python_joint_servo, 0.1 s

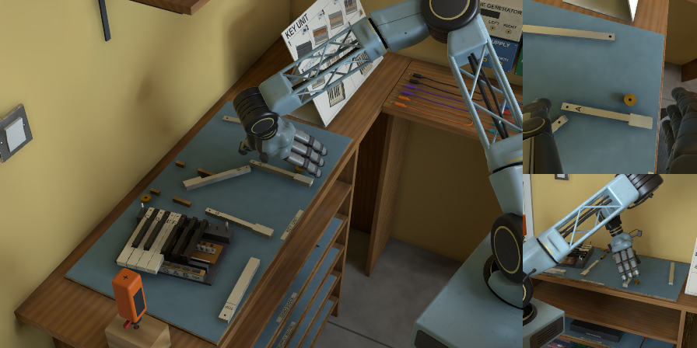R joints 36 54 63 107 -81 80 -141, 727 -48 63, 12 -49 -86, -93 -36 8, 152, tips 0 -105 169, 30 103 171, 0 103 171, -30 102 170. Torso joints 445. Camera -124 1021 1223, 49 -57 -67, -76 -65 0
arm.servo_j([0.624, 0.944, 1.099, 1.861, -1.416, 1.398, -2.468])
arm.gripper.move(0.152)
arm.move_thumb(0.000, -0.105, 0.169)
arm.move_index(0.030, 0.103, 0.171)
arm.move_middle(0.000, 0.103, 0.171)
arm.move_ring(-0.030, 0.102, 0.170)
torso.move(0.445)

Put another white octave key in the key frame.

arm.servo_j([0.617, 0.953, 1.091, 1.855, -1.412, 1.400, -2.464])
arm.move_index(0.030, 0.102, 0.171)
arm.move_ring(-0.030, 0.103, 0.170)
